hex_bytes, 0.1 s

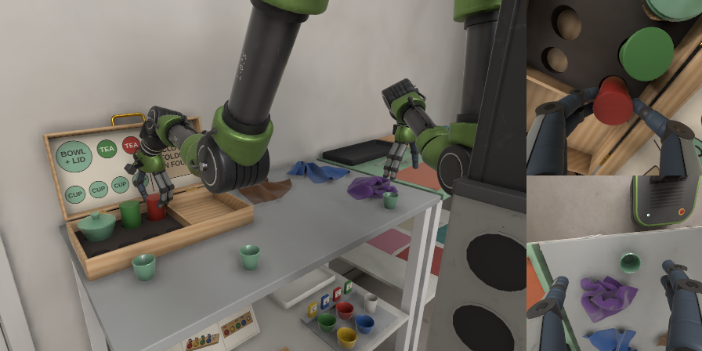R 426 318 974, 0 100 0, -79 0 -62, 126, tips 0 -75 146, 12 74 147, -12 74 147. L -313 365 869, 0 100 1, -89 -1 46, 43, tips 0 30 145, 12 -29 146, -12 -31 146. Base. Camera 1290, 0 32 95, 100 1 0

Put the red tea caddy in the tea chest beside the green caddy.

8008008008008008000008008008008008008008008008007FC7FA7FD800800800A5C80083E8018007C68008007C5800800800800
